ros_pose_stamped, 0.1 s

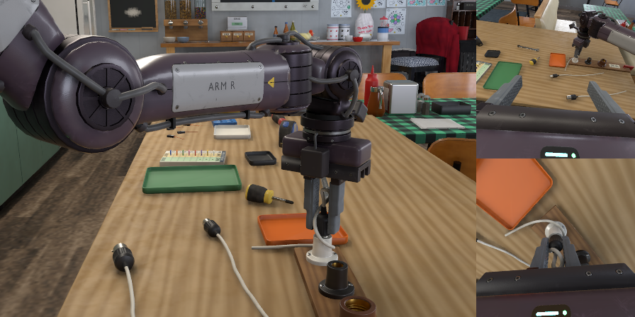R 635 -314 69, 0 0 -100, 4 -100 0, 21. L 457 97 335, 59 -66 -47, -74 -67 0, 110. Camera -12 -623 357, 79 55 -27, 57 -82 -1
right_pose: {position: {x: 0.6354, y: -0.3141, z: 0.0690}, orientation: {x: -1.000, y: -0.019, z: -0.001, w: 0.002}}
right_gripper: {position: 0.0215}
left_pose: {position: {x: 0.4567, y: 0.0974, z: 0.3348}, orientation: {x: 0.782, y: -0.349, z: 0.472, w: 0.210}}
left_gripper: {position: 0.1100}

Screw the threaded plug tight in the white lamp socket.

right_pose: {position: {x: 0.6348, y: -0.3143, z: 0.0681}, orientation: {x: -1.000, y: -0.021, z: 0.002, w: -0.001}}
right_gripper: {position: 0.0377}
left_pose: {position: {x: 0.4560, y: 0.0973, z: 0.3351}, orientation: {x: 0.782, y: -0.349, z: 0.473, w: 0.209}}
